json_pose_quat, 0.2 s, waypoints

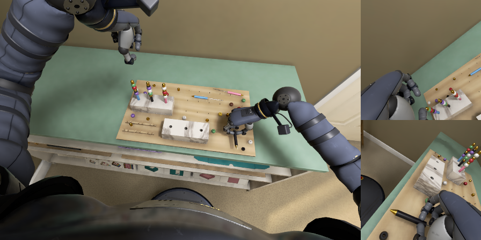R 416 -161 34, -14 0 -99, 0 100 0, 0, tips 18 35 106, 20 55 108, 6 43 65, -9 41 58, -21 40 53. L 460 180 328, 0 0 -100, -100 0 0, 12, tips 17 -27 107, 18 -66 107, 6 -43 75, -10 -40 66, -21 -39 60. Base. Head 8 60. Camera 116 9 611, 50 7 -86, 14 -99 0
{"right": {"position": [0.416, -0.161, 0.034], "rotation": [0.071, 0.002, -0.997, 0.000], "gripper": 0.000, "thumb": [0.018, 0.035, 0.106], "index": [0.020, 0.055, 0.108], "middle": [0.006, 0.043, 0.065], "ring": [-0.009, 0.041, 0.058], "little": [-0.021, 0.040, 0.053]}, "left": {"position": [0.460, 0.180, 0.328], "rotation": [0.000, 0.707, -0.707, 0.000], "gripper": 0.012, "thumb": [0.017, -0.027, 0.107], "index": [0.018, -0.066, 0.107], "middle": [0.006, -0.043, 0.075], "ring": [-0.010, -0.040, 0.066], "little": [-0.021, -0.039, 0.060]}, "base": [0.000, 0.000, 0.000], "head": [0.143, 1.044]}

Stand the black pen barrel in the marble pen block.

{"right": {"position": [0.415, -0.147, 0.046], "rotation": [0.003, 0.003, -1.000, 0.000], "thumb": [0.019, 0.044, 0.101], "index": [0.020, 0.048, 0.103], "middle": [0.006, 0.043, 0.064], "ring": [-0.010, 0.042, 0.056], "little": [-0.021, 0.041, 0.052]}, "left": {"position": [0.459, 0.180, 0.328], "thumb": [0.017, -0.028, 0.106], "index": [0.017, -0.067, 0.108]}}
